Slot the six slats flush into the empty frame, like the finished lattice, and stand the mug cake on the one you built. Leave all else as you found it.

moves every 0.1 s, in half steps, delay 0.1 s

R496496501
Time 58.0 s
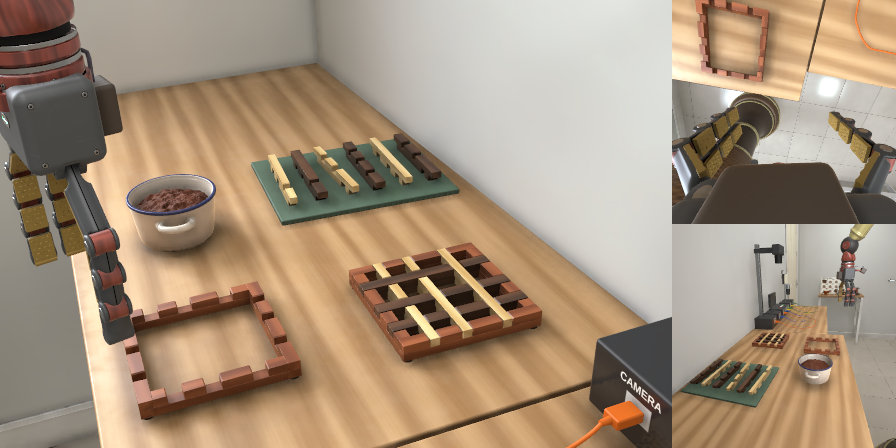C529 R446583378500600500555500416132e377436386

B502501500
B508504500
B515507500
B523510500
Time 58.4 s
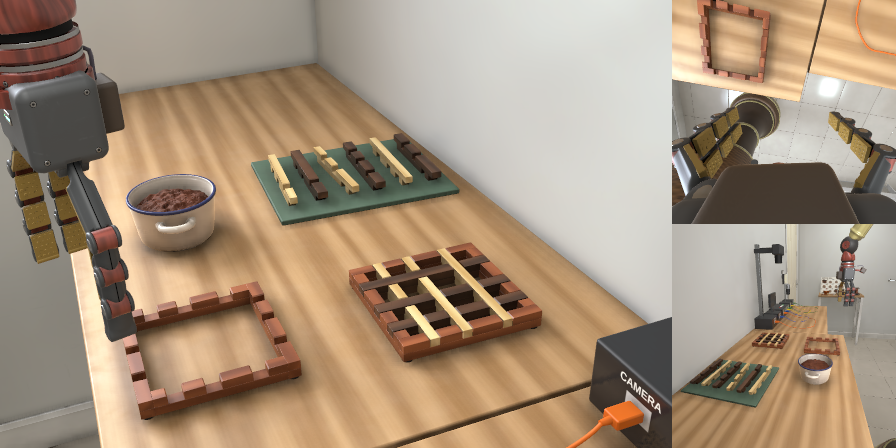C529 R448583380500600500555500416132e379436389

B529513500
R500498502 B534516499
B538518499
B540518500
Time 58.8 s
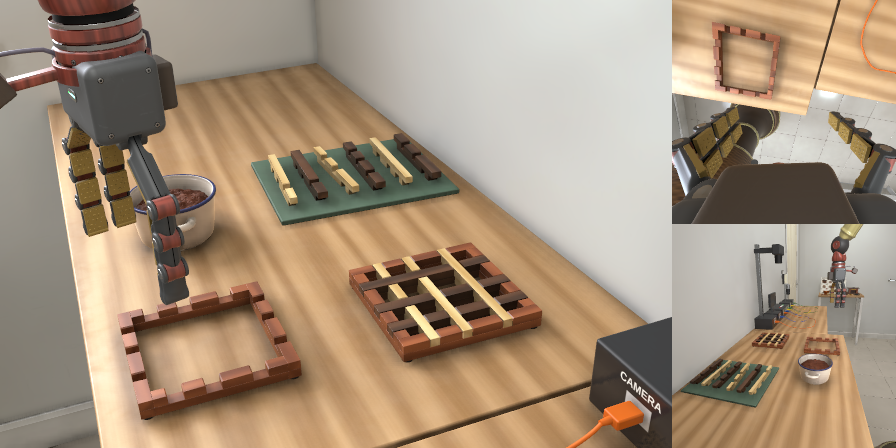C529 R457583393500600500554500416132e387436402

B540518500
B538517500
B535516500
B530514500
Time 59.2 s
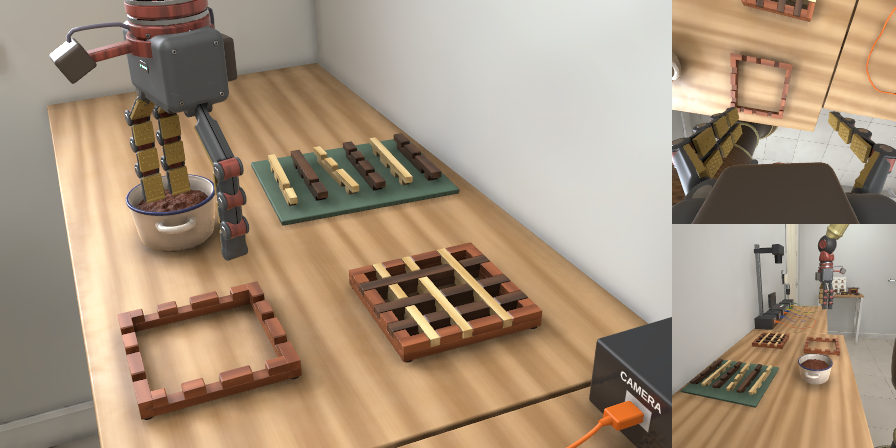C529 R466583408500600500554500416132e396436416

B524511500
B517508500
B510505500
hold
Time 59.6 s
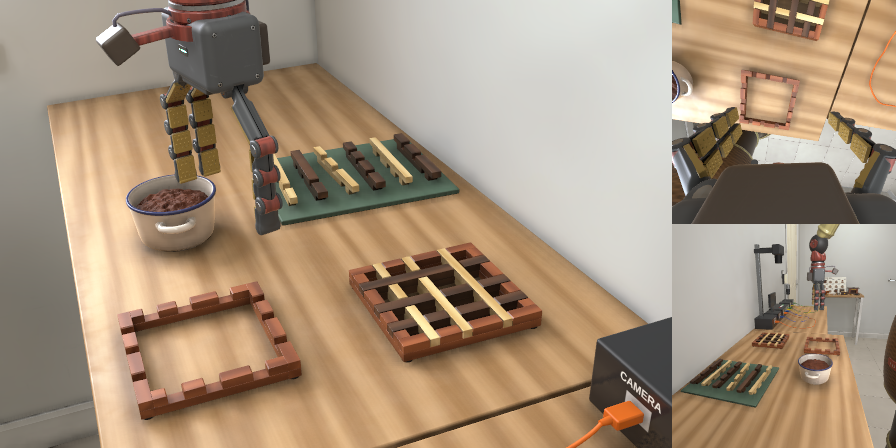C529 R470583415500600500554500416132e400436424

hold
hold
hold
hold
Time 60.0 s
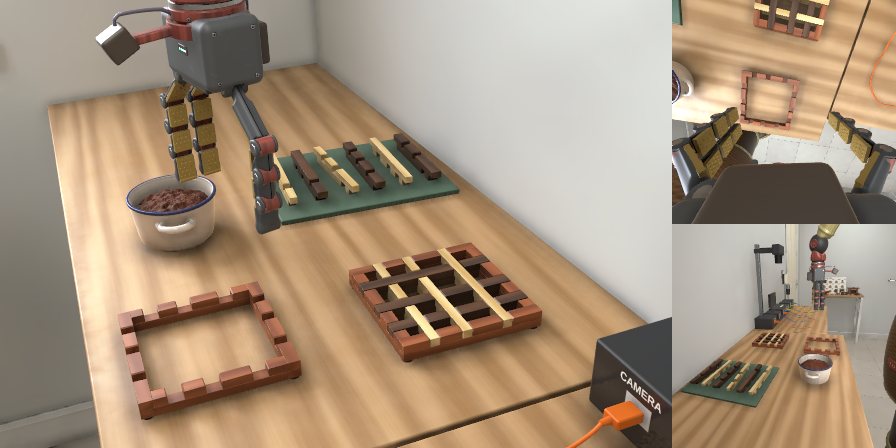C529 R470583415500600500554500416132e401436424

hold
hold
hold
R501496516500494500460
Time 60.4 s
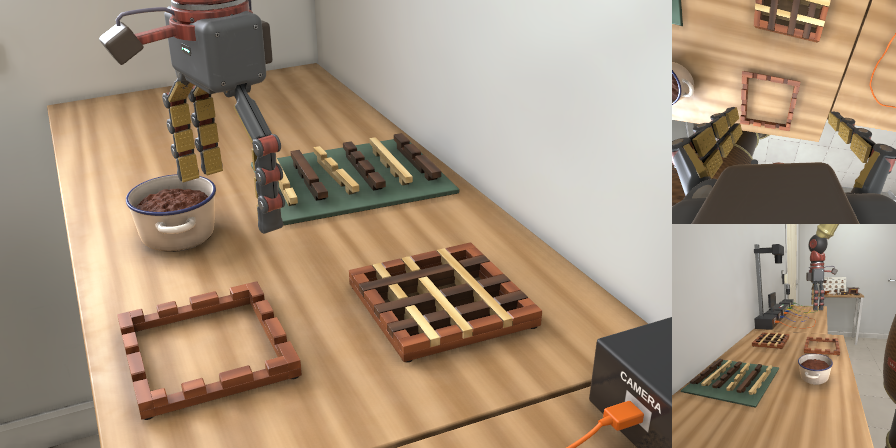C529 R470583415500600500554500416132e401436424

R509496539500488500460
R519498570500478500460
R526498595500470500500
R530504610500464500460
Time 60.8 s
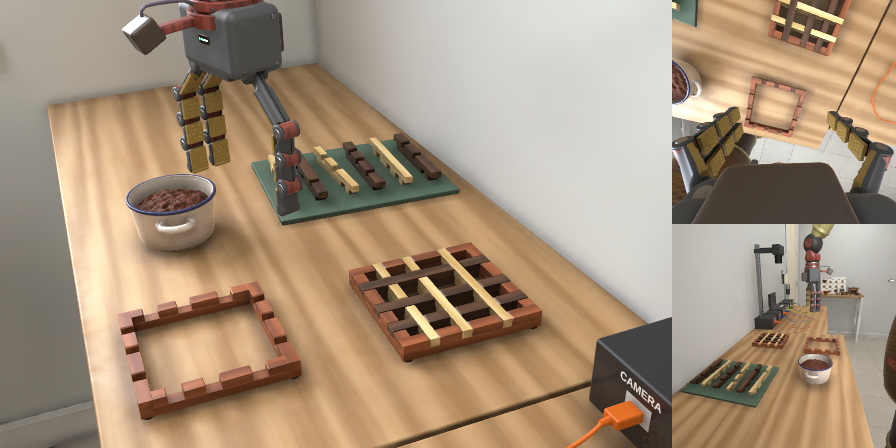C529 R474584429500600500566500425121e403437430

R533512616502462498460
R532518620502460500460
R534520620502460500460
R534522620502460500460
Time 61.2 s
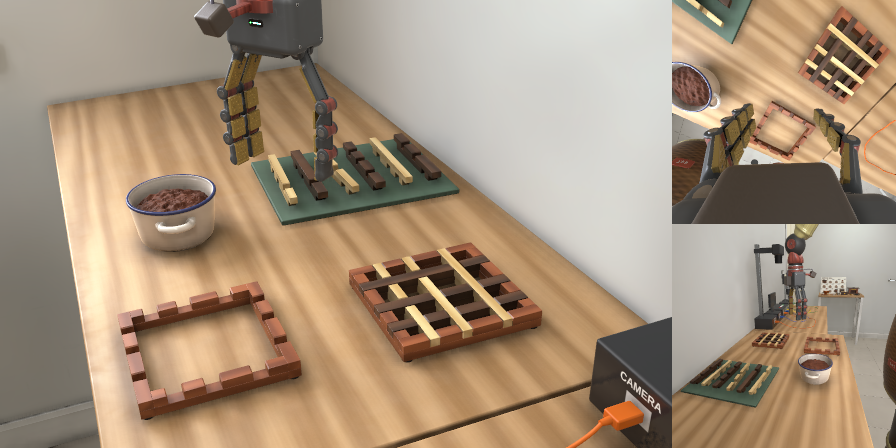C529 R482587454499600499585500447086e410443442

R534522620502460498460
R535522622502460498460
R535524622502460500460
R534528620502460500465
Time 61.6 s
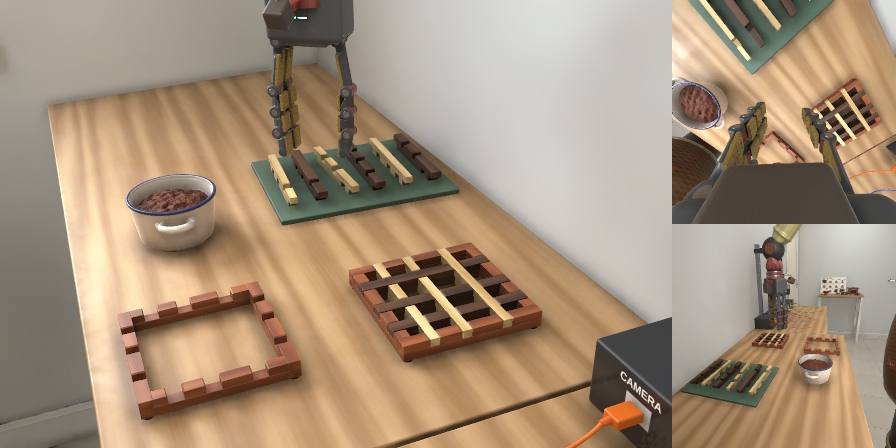C529 R490593480500600499596500474049e418451456

R534530618504460499500
R534532618504462499500
R533534616502462498500
R535540612502462498500
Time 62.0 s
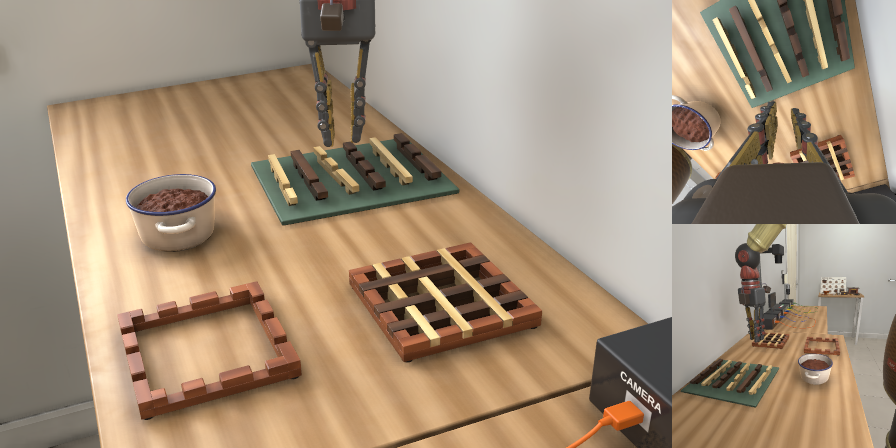C529 R498600505499600499600501502023e424464470

R532546606502464500500
R527550591502470500500
R521550569504476497500
R513544540504484497500
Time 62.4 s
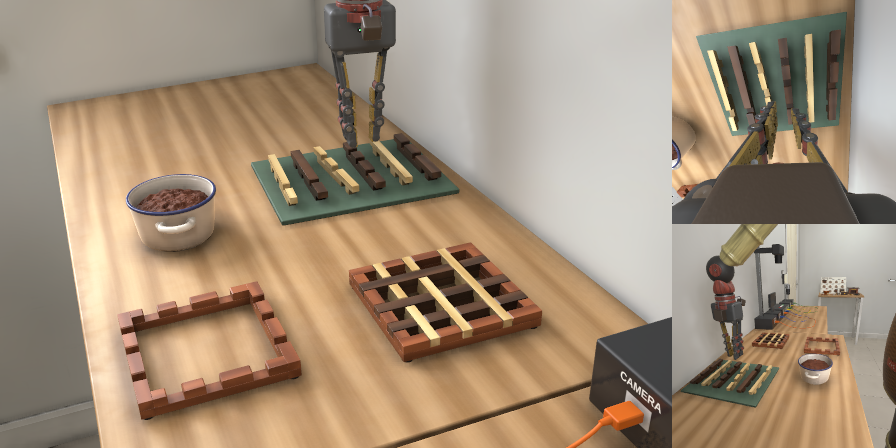C529 R504611525499600499597501524023e430480481

R508534519504492497500
R503520504
R500510498
R499504496
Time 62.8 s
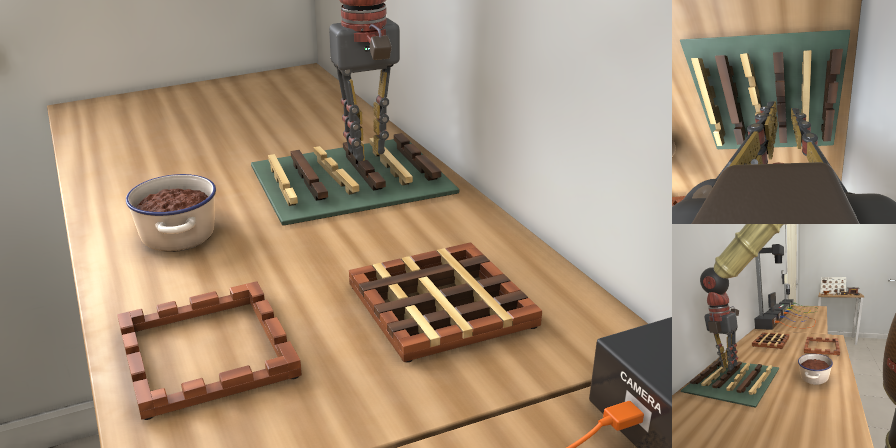C529 R505617528500600500596500528023e431485483

R499500496500500500500
hold
R500496498
hold
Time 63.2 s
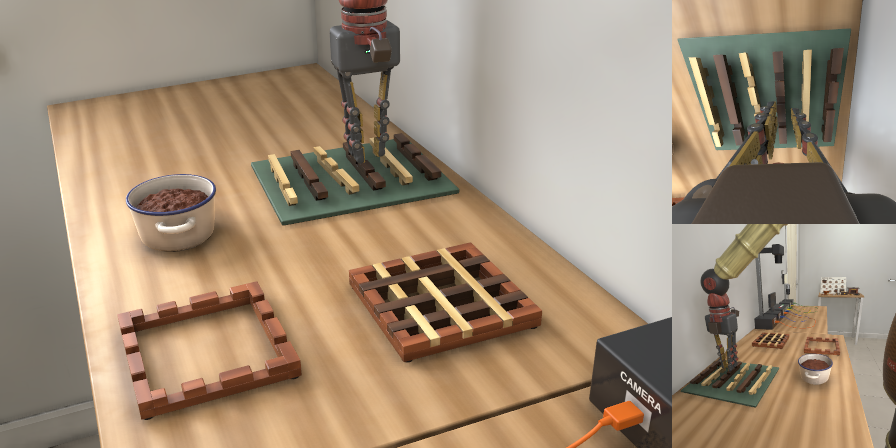C529 R505617528500600500596500528023e431486483

hold
R497494496
R497492494
hold
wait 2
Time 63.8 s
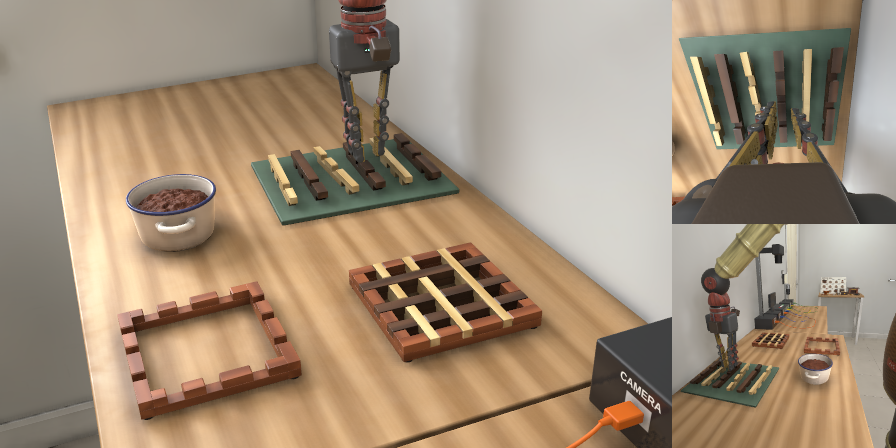C529 R505617527500600500596500528023e431485483

R493498497
R489500498502498498500
R491506498
R498508498
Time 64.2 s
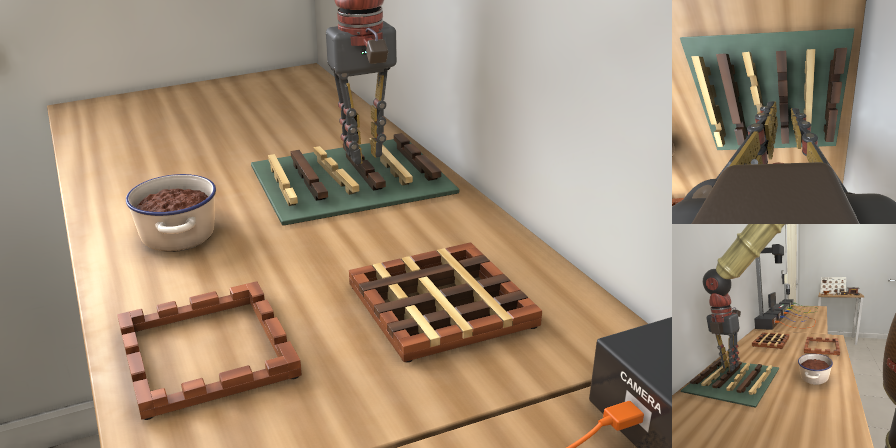C529 R503618527501600500596499529023e430484483

R500514498
R500516498500500500486
R497512496
hold
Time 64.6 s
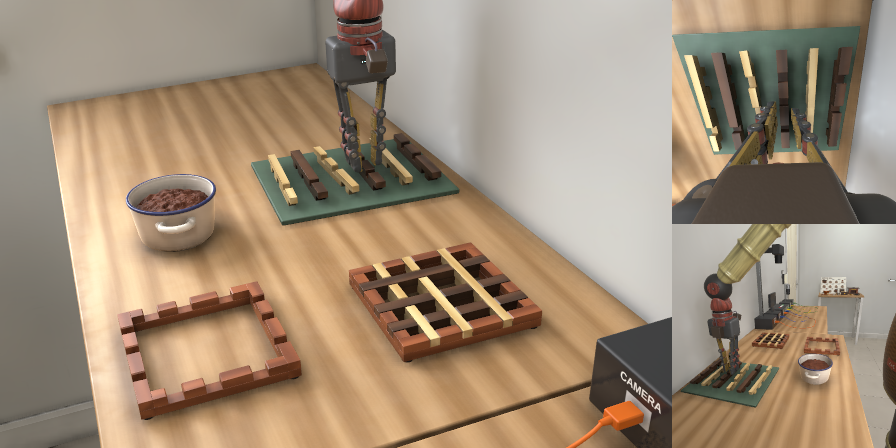C529 R503621527501600500596499529023e431487483

R498496498
hold
hold
hold
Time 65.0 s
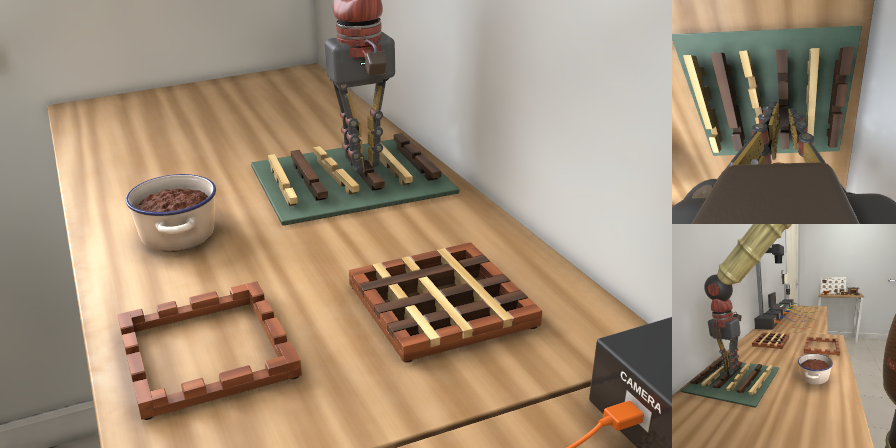C529 R503621527501600500596499529015e431487483

hold
hold
R500490498
R499480496500500500490
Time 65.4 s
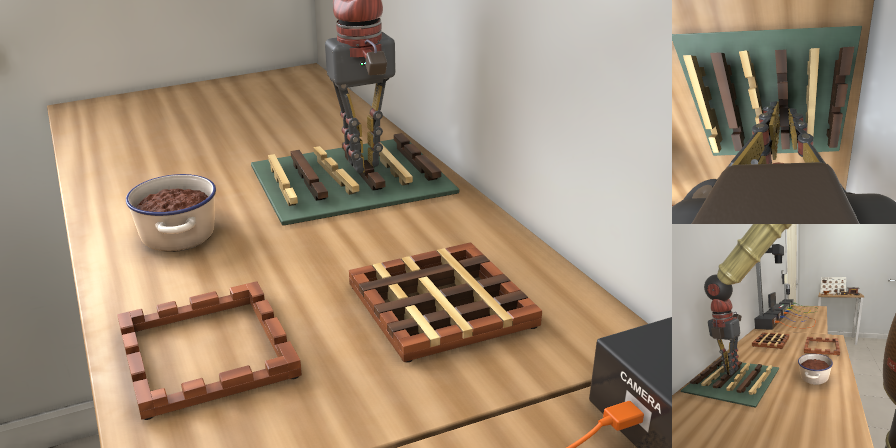C529 R503621527501600500596499529014e431487483

R499466496
R497458492
R485458476
R473466450
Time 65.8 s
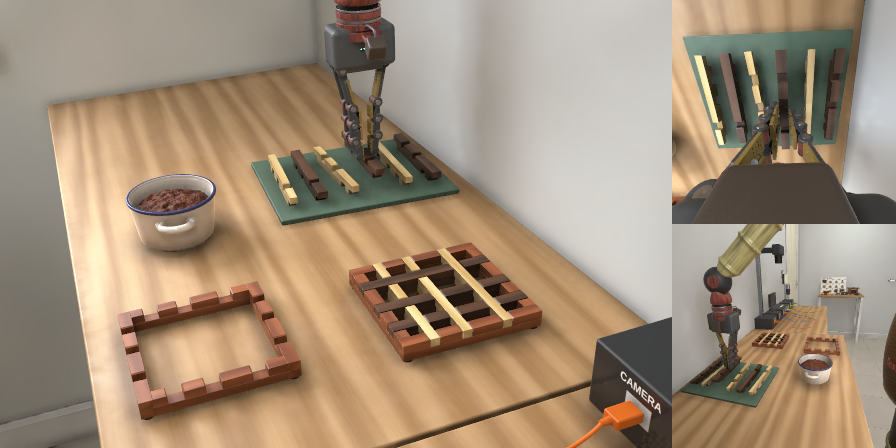C529 R503614526501600500596499529014e429480482

R459478418
R451486397498498502500
R445494386
R445496386498498502500
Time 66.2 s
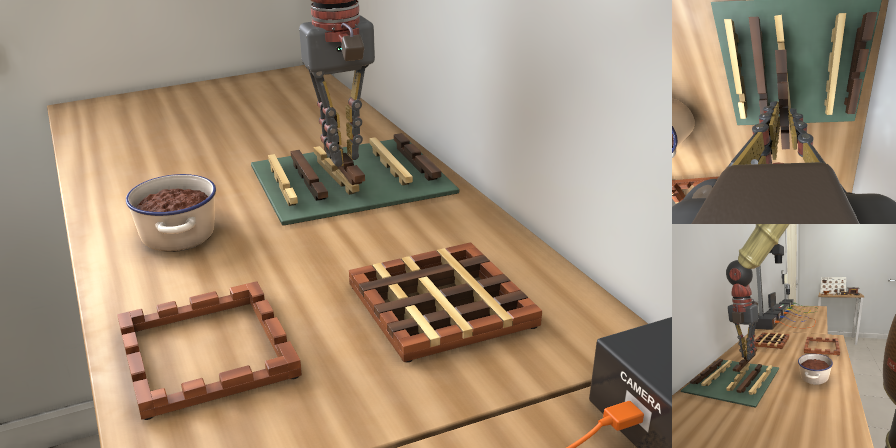C529 R493611506501600500596499530014e425468472

R443498386498498500500
R443498386
R441498387498498500500
R443496386
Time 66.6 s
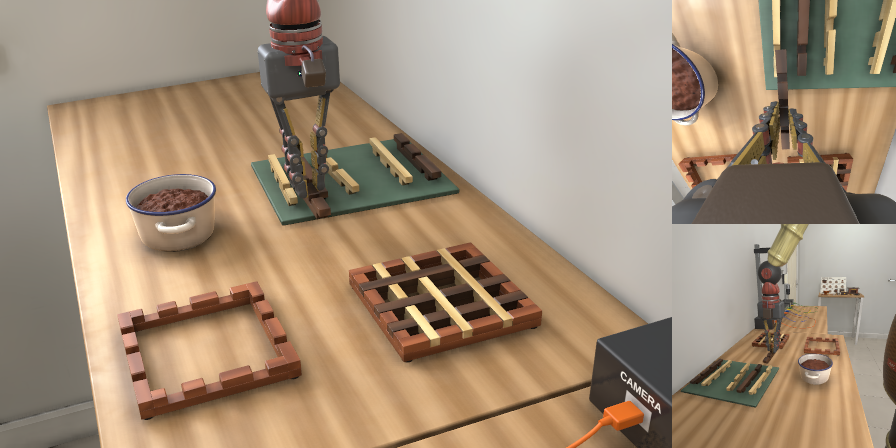C529 R481611482501600500595499531014e420458459

R443498386496498501500
R443498386
R441498387498498502500
R441498387498498502500
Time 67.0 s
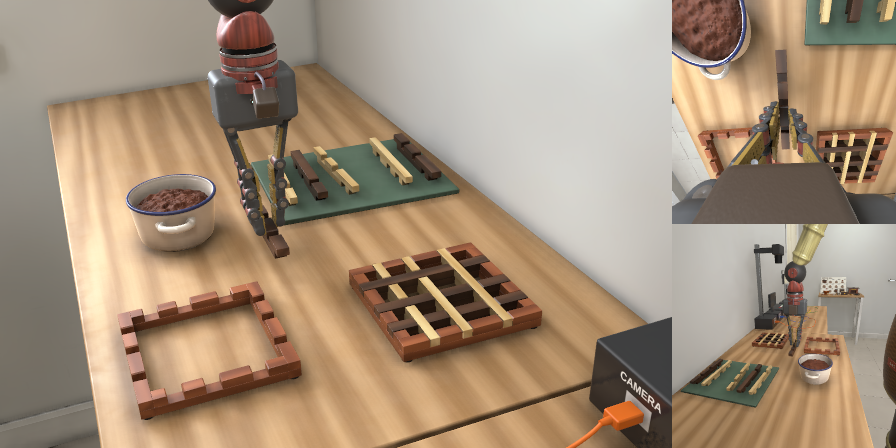C529 R469612458501600500595499532014e415452446

R443498386496498501500
R443498388496498501500
R443498390498498500500
R444500392498498500500
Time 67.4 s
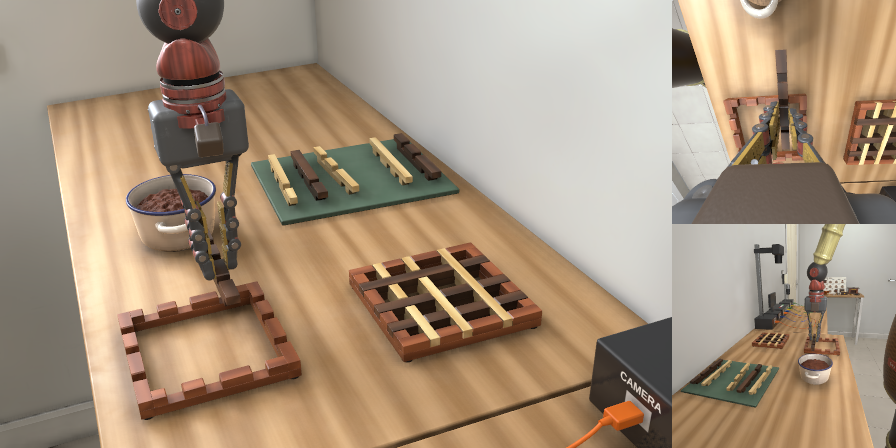C529 R457612434501600499594499533014e411448433

R452502405
R459506422496498501500
R472510446
R482512467
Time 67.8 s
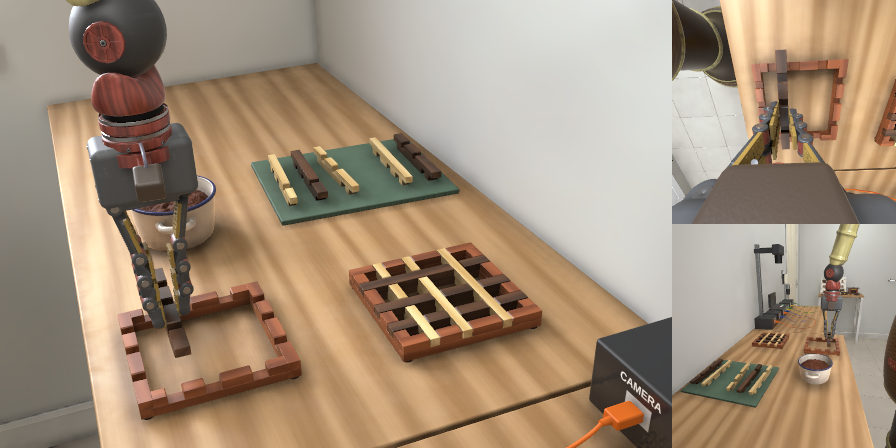C529 R448614417501600498594500534014e409447423

R493510485
R497506496
R498502500
hold
